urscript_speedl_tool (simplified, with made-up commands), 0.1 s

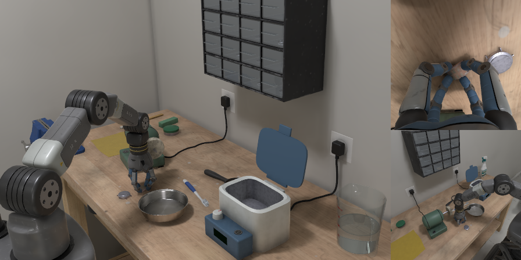R -213 781 1407, 1 100 0, -89 0 45, 23, tips 0 -18 123, 21 0 123, 0 18 123, -18 0 124. Camera 795, -2 39 92, 100 5 0

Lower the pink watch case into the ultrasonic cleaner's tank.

speedl(in_tool([0.000, 0.000, 0.000, 0.00, 0.00, 0.00]), a=5)
rq_move(240)
set_thumb([0.000, 0.000, 0.000])
set_index([0.000, 0.000, 0.000])
set_middle([0.000, 0.000, 0.000])
set_ring([0.000, 0.000, 0.000])
